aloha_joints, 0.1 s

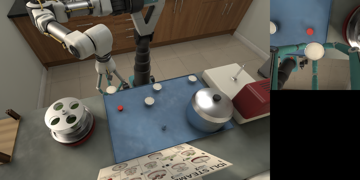R joints 125 75 -119 104 -82 91 -32, 453 -379 157, 0 1 -100, -52 -86 -1, 48, tips 0 -31 199, 26 15 199, -27 15 199. Torso joints 338. Base. Camera 922 -425 734, -58 22 -79, 36 93 -1
[2.183, 1.312, -2.070, 1.818, -1.426, 1.581, -0.558, 0.28, 0.000, -0.031, 0.199, 0.026, 0.015, 0.199, -0.027, 0.015, 0.199, 0.338, 0.000, 0.000, 0.000]

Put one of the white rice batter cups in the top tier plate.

[2.209, 1.344, -2.038, 1.645, -1.443, 1.669, -0.752, 0.19, 0.000, -0.022, 0.198, 0.015, 0.009, 0.196, -0.016, 0.009, 0.197, 0.338, 0.000, 0.000, 0.000]
